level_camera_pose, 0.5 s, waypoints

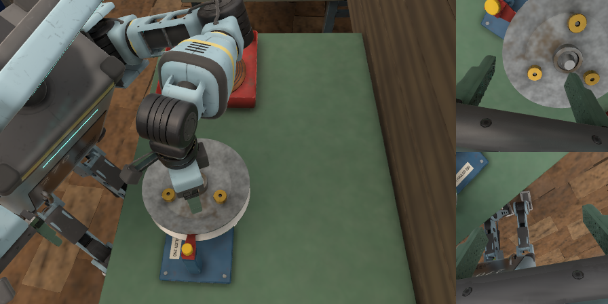R -329 527 143, 0 100 0, -49 0 -87, 110. L -110 622 329, 1 100 0, -32 0 95, 80. Base. Camera 882, -5 84 55, 100 6 0
R418632286500600500451500413110 L473655332501600500468500595080 B500500500

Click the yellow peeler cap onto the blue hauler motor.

L480653367500600500467500594080
